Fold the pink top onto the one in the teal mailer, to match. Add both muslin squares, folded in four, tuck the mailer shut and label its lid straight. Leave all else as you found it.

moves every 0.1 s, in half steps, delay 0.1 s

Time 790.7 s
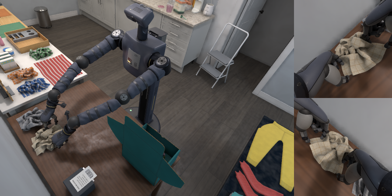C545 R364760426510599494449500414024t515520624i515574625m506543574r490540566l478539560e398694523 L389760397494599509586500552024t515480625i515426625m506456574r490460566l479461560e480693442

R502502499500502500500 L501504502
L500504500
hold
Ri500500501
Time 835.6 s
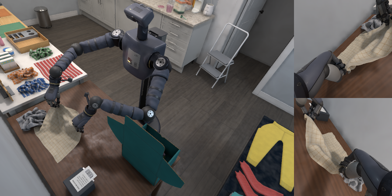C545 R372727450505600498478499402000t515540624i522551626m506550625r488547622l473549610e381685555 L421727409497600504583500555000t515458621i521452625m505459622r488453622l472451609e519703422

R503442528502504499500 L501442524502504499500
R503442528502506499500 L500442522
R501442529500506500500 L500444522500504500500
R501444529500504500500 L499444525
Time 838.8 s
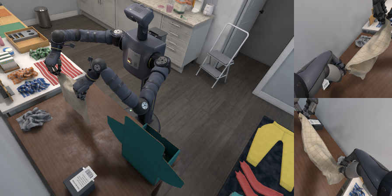C545 R377682472505600498469499405000t515540624i522551626m506550625r488547622l473549610e377667570 L425682429498600505588500547000t515457621i521452625m505459622r488453622l472451609e507684418

hold
hold
hold
hold
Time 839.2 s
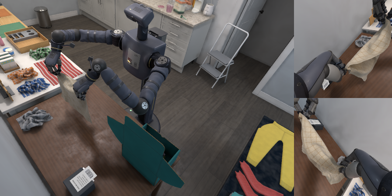C545 R377682472505600498469499405000t515540624i522551626m506550625r488547622l473549610e377667570 L425682429498600505588500547000t515457621i521452625m505459622r488453622l472451609e507684418

hold
hold
hold
hold
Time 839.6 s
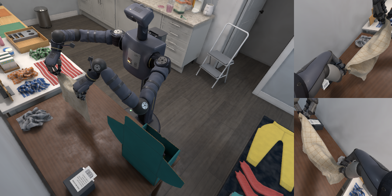C545 R377682472505600498469499405000t515540624i522551626m506550625r488547622l473549610e377667570 L425682429498600505588500547000t515457621i521452625m505459622r488453622l472451609e507684418

hold
hold
R490496498498488501500 L507494528500490500500e502482495
R481492498497478504500 L513490556500480500500e500462491
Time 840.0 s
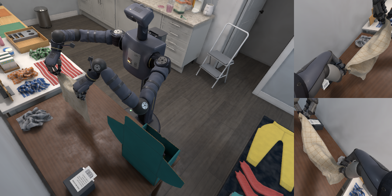C545 R377682472505600498469499405000t515540624i522551626m506550625r488547622l473549610e377667570 L425682429498600505588500547000t515457621i521452625m505459622r488453622l472451609e507684418

R478492500497474504500 L515488566498478501500e495448491
R478494500497472504500 L515488566500478500500e492444493
R478494496497472504500 L515488564500476500500e482438500
R478494496497472504500 L515490564500476500500e478436505
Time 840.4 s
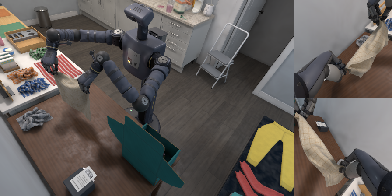C545 R372680472503600497490497401000t515540624i522550626m506550625r488547622l473549610e377667569 L428679444496600504579500562000t515457621i521452625m505459622r488453622l472451609e506670416

R477494498497472504500 L516490563500478500500e473438509
R478494500497472504500 L515490564502478499500e471436514
R486494503497476504500 L506492569502480499500e464430522
R496500504500478504500 L495496570500482500500e459430530
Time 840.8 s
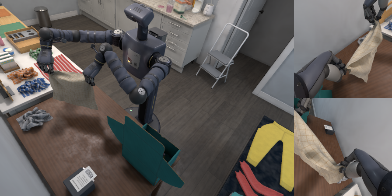C545 R367679471501600495511495401000t514541624i522550626m506550625r488547622l473549610e377667566 L431677458496600503567500574000t515457621i521452625m505459622r488453622l472451609e499656419

R499502507500480504500 L492498569500484500500e456432538
R501500506499480503500 L492498569502484499500e457432544
R499500507499480503500 L490498570502484499500e458432550
R501500506500478504500 L490498570500484500500e461430556
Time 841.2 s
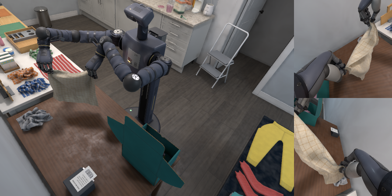C545 R367679472499600495524495403000t514541624i522550626m506550625r488547622l473549610e377667566 L430677471496600503558500581000t515457621i521452625m505459622r488453622l472451609e493645426

R499500507500478504500 L492498569500484500500e464430563
R499500507499480503500 L493498571500484500500e467432568
R501500506501480502500 L493498571502484499500e472436573
R501500506502478504500t507539476 L492498569502484499500e476436577
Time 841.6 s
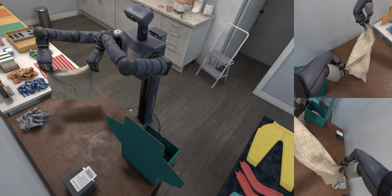C545 R366679474497600494540495408000t514541624i522550626m506551625r488547622l473549610e377668564 L428677486496600502548501588000t515457621i521452625m505459622r488453622l472451609e485630439

R501500506500478504500 L491498567500484500500e479440582
R499500507499480503500 L492498569500484500500e483444587
R499502507499480503500 L493500571501484502500e483458587
R501502506499480503500 L492500564501484502500e477488570
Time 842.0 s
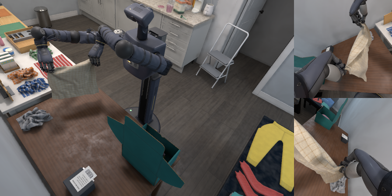C545 R366680475496600494555497417000t514541624i522550625m506551625r488547622l473549610e377667562 L426677503496600501535500594000t515457621i521452625m505459622r488453622l472451609e479615462

R504508498499488503500 L497506535e482504536
R504514491501496502500 L504514503502498499500e496500506
R507518487 L507518487
R507520487 L507518487
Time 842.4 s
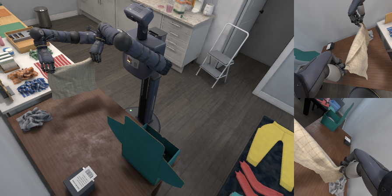C545 R366681475495600493562497421000t514541624i522550625m506551625r488547622l473549610e377668561 L426678510495600501529500596000t515457621i521452625m505459622r488453622l472451609e477615466

R506520490 L506520490
R508520489 L507522487
R516530474 L516532474
R525542456 L526542458
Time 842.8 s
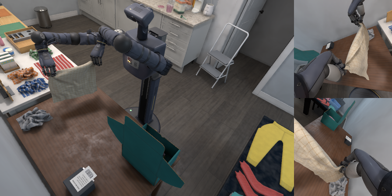C545 R368686472495600493561498421000t514541624i522550625m506551625r488547622l473549610e378671559 L427684506495600502530500596000t515457621i521452625m505459622r488453622l472451609e477617462

R529548447 L529548447
R530550449 L531548446e511528450
R529546452498500501500 L529544452e508540445
R529540452496500502500 L528540452e511546441
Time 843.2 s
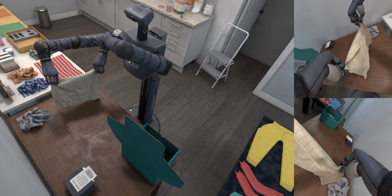C545 R374696463495600494562498421000t514541624i522550625m506551625r488547622l473549610e379674554 L433693497495600502530500596000t515457621i521452625m505459622r488453622l472451609e479620454

R529538452496500502500 L529538452e516538447
R529540452496500502500 L531540451
R531540451 L530540449
R529538452496500502500e512510467 L528538452
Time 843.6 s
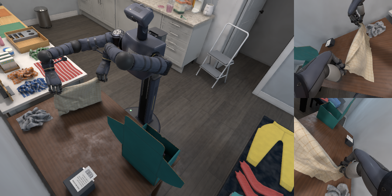C545 R380705452494599492562497421000t514541624i522550625m506551625r488547622l473549610e381679547 L439702486495600502530500596000t515457621i521452625m505459622r488453622l472451609e483628442

R524532459 L524532459
R520526465499500503500 L521526467
R520524470 L520522468
R519522470498500501500 L520522468
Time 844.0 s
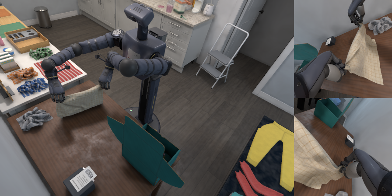C545 R385712443493599491562497421000t514541624i522550625m506551625r488547622l473549610e384681540 L444709477495600502530500595000t515457621i521452625m505459622r488453622l472451609e488632434

R518522469 L520524468
R520524468498500501500 L518524469
R520524468 L518524469
R517522471498500501500 L519522470e521504485
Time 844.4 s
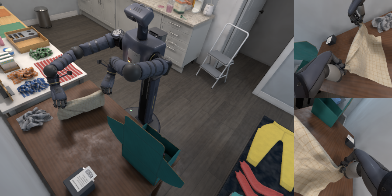C545 R390718435492599490562497421000t514541624i522550625m506551625r488547622l473549610e388683533 L449715469495600502530500596000t515457621i521452625m505459622r488453622l472451609e494636427

R512512483 L512514483e513500491
R504504496
hold
hold
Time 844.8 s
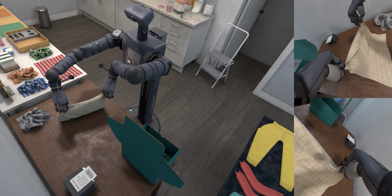C545 R392720431492599489562496421000t514541624i522550625m506551625r488547622l473549610e389684531 L451717466495600502530500595000t515457621i521452625m505459622r488453622l472451609e496636426

hold
L502498499
hold
R503504496 L503504496
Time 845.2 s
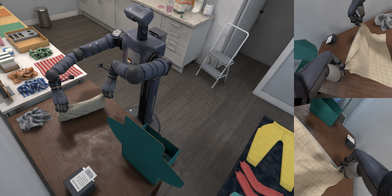C545 R392720432492599489562496421000t514541624i522550625m506551625r488547622l473549610e389684531 L451717466495600502530500596000t515457621i521452625m505459622r488453622l472451609e496636426

R509514487 L505512493
R516522478502500499500 L507516487
R517524476 L508518485500498500500
R517524476 L511518486
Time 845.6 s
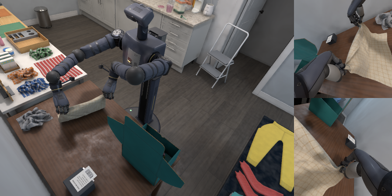C545 R394723428492599490562497421000t514541624i522550625m506551625r488547622l473549610e392685527 L452720464495600502529500596000t515457621i521452625m505459622r488453622l472451609e497637425

R515524477501500502500 L510518488
R512526480 L505518493
R511528486500500500500 L502520499
R507532492 L496522504
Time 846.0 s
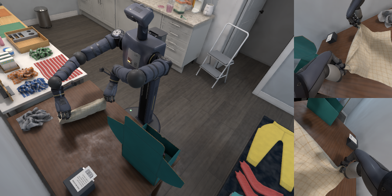C545 R397728424492599490562498421000t514541624i522550625m506551625r488547622l473549610e395686523 L453723462495600502529500596000t515457621i521452625m505459622r488453622l472451609e498639423

R504532496 L493522508
R499528503501500502500 L489522514501500502500
R489520514505500506500 L483520524504500507500e482540500
R480514526509500509500 L477518534507500510500e482550500
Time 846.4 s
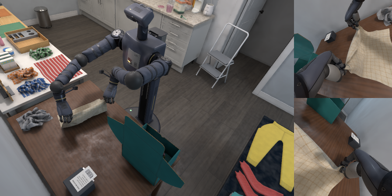C545 R397736424491599491562499421000t514541624i522550625m506551625r488547622l473549610e397689523 L451729464494600502529500596000t515457621i521452625m505459622r488453622l472451609e494646424

R477512530510500511500 L472518539510500511500e481548503
R478514531510500511500 L471518539511500512500e484556504
R478516531511500512500 L470524542512500514500e483558506
R476518532512500514500 L470530542512500514500e482564509
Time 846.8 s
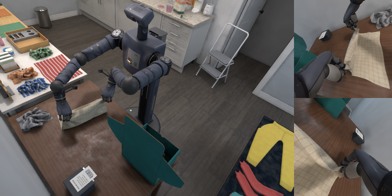C545 R393738429484599498562508422000t514542623i522550626m506551625r488547622l473549610e395689525 L446732471487599508529496596000t515457621i521452625m505459622r488453622l472451609e491655425

R476518532512500514500 L468530543512500514500e486572512
R478518531511500512500 L471530539511500512500e491568509
R483516524509500509500 L478528531510500511500e499564507
R488512520508500507500 L483524524507500510500e503554505
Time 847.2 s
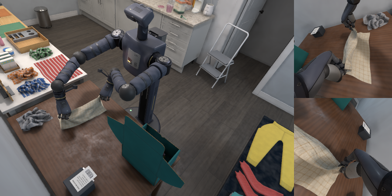C545 R387743437474596507560522423000t514542623i522550626m506551625r488547622l473549610e392689529 L438739482477596518530490595000t515457621i521452625m505459622r488453622l472451609e488672427

R488514517508500507500 L486522521506500508500e500544509
R488514517506500508500 L485522523505500506500e502548508
R487514518505500506500 L483524524505500506500e507558510
R489510514504500504500t507538477 L487520518505500506500e509548509
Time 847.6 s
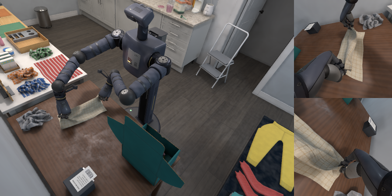C545 R384746441469594512558529424000t514542623i522550626m506552625r488547622l473549610e391689530 L435744487472593522530487594000t515457621i521452625m505459622r488453622l472451609e488684430

R495506507 L494510510e504524504
R501502502501500502500
hold
hold
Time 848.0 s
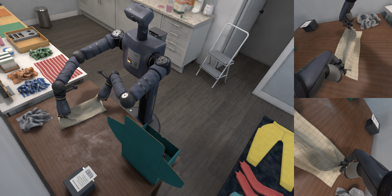C545 R383747443467593513558531425000t514542623i522550626m506552625r488547622l473549610e391689531 L433746489470592524530486594000t515457621i521452625m505459622r488453622l472451609e489687430

hold
hold
R496494504501500502500 L497496504503502501500
R492490511504500503500e492486506 L494494510504502504500
R490488516504500504500 L491494513504500504500
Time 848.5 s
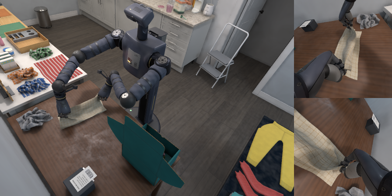C545 R382746444466593514557533425000t514542623i522550626m506552625r488547622l473549610e390687531 L432746490468591525531485594000t515457621i521452625m505459622r488453622l472451609e489687430

R490488516504500504500 L491494513504500504500
R489488514504500504500 L493494513504500504500
R490492512504500504500 L493496513504502504500e504518504
R495502507 L496504506e513528503
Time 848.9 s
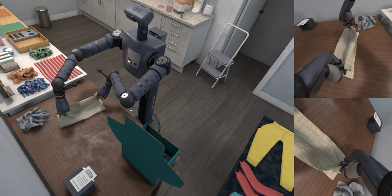C545 R380744447463591517556537426000t514542623i522550626m506552625r488547622l473549610e389685533 L430744493466590529532483593000t515457621i521452625m505459622r488453622l472451609e489689431

R501514502502500504500 L501514497502500504500e518530500
R504520498 L503518496e519528497
R503520496502498504500 L504518498502500504500e518528500
R501518497 L503518496504500503500e521528501
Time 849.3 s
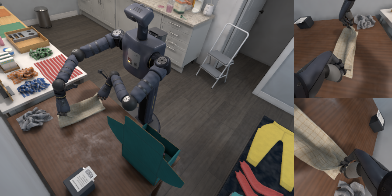C545 R380747447461590518556539427000t514542623i522550626m506552625r488547622l473549610e390687532 L431748493464588530533482593000t515457621i521452625m505459622r488453622l472451609e493695431

R503518496503500501500 L503518496e520526499
L502510499501500502500
R502502499501500502500
hold
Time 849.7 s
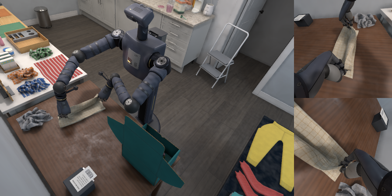C545 R380749447460590520555540427000t514542623i522550626m506552625r488547622l473549610e391688531 L431750492463588531533481592000t515457621i521452625m505459622r488453622l472451609e495698431

hold
R491492513496500497500 L495496507499500498500
R483484524496500496500 L489490514496498497500
R477480530496500496500 L485488519496498496500
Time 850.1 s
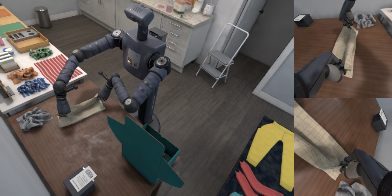C545 R379748448461590518556539427000t514542623i522550626m506552625r488547622l473549610e390687532 L430750493464588530533482593000t515457621i521452625m505459622r488453622l472451609e494698432

R477480530497500495500 L485488519495500494500
R477482530497500495500 L487486518496500496500
R479484529496500496500 L488488515496500496500
R478494531496500496500 L491496513
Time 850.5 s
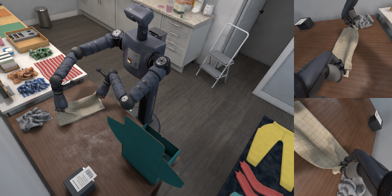C545 R373744456464592515557534425000t514542623i522550626m506552625r488547622l473549610e385687542 L427747497467591526532484594000t515457621i521452625m505459622r488453622l472451609e487698437

R474506533 L491502513498500496500
R475514535498500496500 L490506512496500497500
R478516531497500495500 L492506511496500497500
R487518518496500496500 L496512506496500496500e489498510
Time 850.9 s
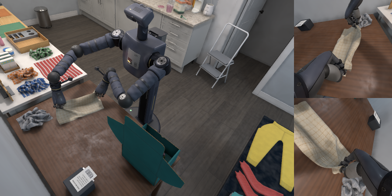C545 R368746463468594513558531425000t514542623i522550626m506552625r488547622l473549610e383688549 L425748500469592524531485594000t515457621i521452625m505459622r488453622l472451609e484698441

R498524501496500496500 L501518502e493498508
R504526494495500494500 L501520497498500496500
R505526493494500492500 L503518496498500496500
R507522492492500493500 L502514499
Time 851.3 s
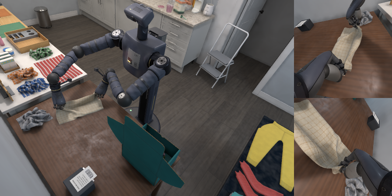C545 R369752462472596509559525423000t514542623i522550626m506552625r488547622l473549610e384691550 L425752499472593523531486594000t515457621i521452625m505459622r488453622l472451609e483698442

R507520492493500495500 L502510499
R507518492495500494500 L502508499
R505516493495500494500 L501506497
R504512494 L501504497
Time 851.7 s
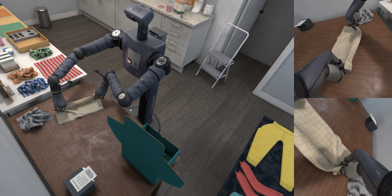C545 R370756460476597505560518422000t514542623i522550626m506552625r488547622l473549610e386694550 L425754499472593522531487594000t515457621i521452625m505459622r488453622l472451609e484699442

hold
R500498500
hold
hold
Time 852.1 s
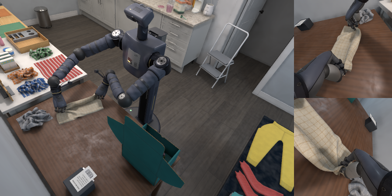C545 R370756460477597504560518422000t514542623i522550626m506552625r488547622l473549610e386695550 L425754499472593522531487594000t515457621i521452625m505459622r488453622l472451609e484699442

hold
R500500500t506533481i497480490m499491495r499503500l498503500
Rt503509495i499502499m498508500r499515502l496516502
Rt501479501i500527502m498523501r498531501l498530502
Rt502467502i500530501m499526501r500532500l501528500
Rt502463502i499525499m500520500r501522498l503522498
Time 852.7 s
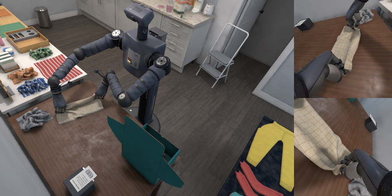C545 R370756460477597504560518422002t514542622i521557626m504560625r486562624l469564612e386695550 L425754499472593522531487594000t515457621i521452625m505459622r488453622l472451609e484699442

Rt500481500i499514498m500514499r502510498l502511497
Rt500494499r501504499l501506498
Ri500503500m500504500l501502499
hold
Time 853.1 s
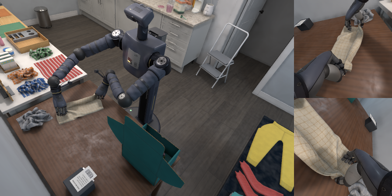C545 R370756460477597504560518422061t515509624i521585626m504584625r487584622l472586609e386695550 L425754499472593522531487594000t515457621i521452625m505459622r488453622l472451609e484699442

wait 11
R498494501498504496500
R496484502495512491500e493492513
R495476503493518490500
R495474503493518490500
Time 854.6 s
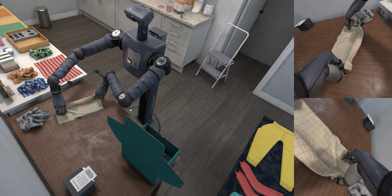C545 R370754460481598503556514419061t515509624i521585626m504584625r487585622l473587609e385694552 L425754499472593523531487594000t515457621i521452625m505459622r488453622l472451609e484700442

R496478504495522489500
R495482507496526488500
R493486508497528490500
R492486506497530490500
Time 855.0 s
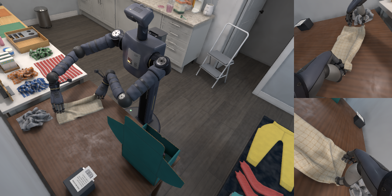C545 R369750461489599502542506409061t515509624i521585626m504584625r487585622l473587609e383693557 L425754499472593523531487594000t515457621i521452625m505459622r488453622l472451609e484699442

R492486506497530490500
R493484508497530490500
R493486508497530490500
R491486509497530490500
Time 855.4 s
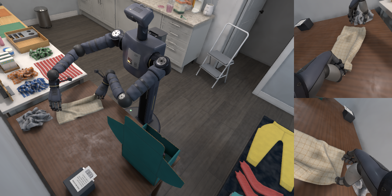C545 R368747463496600502523503403061t515509624i521585626m504584625r487585622l473587609e383693560 L425754499472593522531487594000t515457621i521452625m505459622r488453622l472451609e484699442

R493486508499530489500
R491486509499530489500
R493490508498530492500
R496494506498530496500e496492520
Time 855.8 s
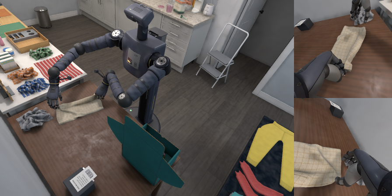C545 R366744465505600500498500400061t515509624i521585626m504584625r487585622l473587609e382692566 L425754499472593522531487594000t515457621i521452625m505459622r488453622l472451609e484699442

R498498505500532500500
R500498504500532500500
R498502505500532500500
R498500505500532500500
